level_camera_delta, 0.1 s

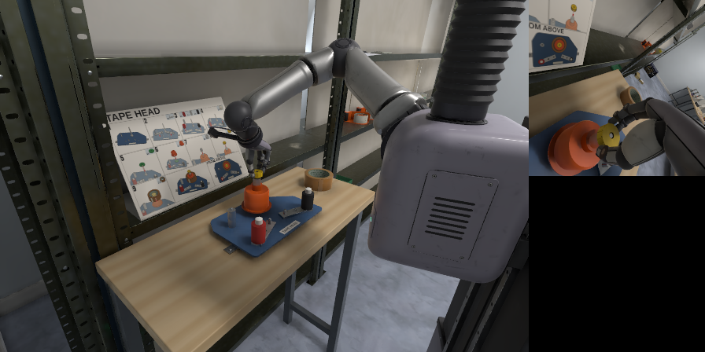R -14 325 744, 0 100 0, 52 0 85, 29, tips 12 18 104, 20 60 105, 5 60 106, -8 36 47. Base. Camera 1370, 1 41 91, 100 -2 0

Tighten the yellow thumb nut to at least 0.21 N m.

R500500500500432500506t500497500i500502500m500502500r500500500
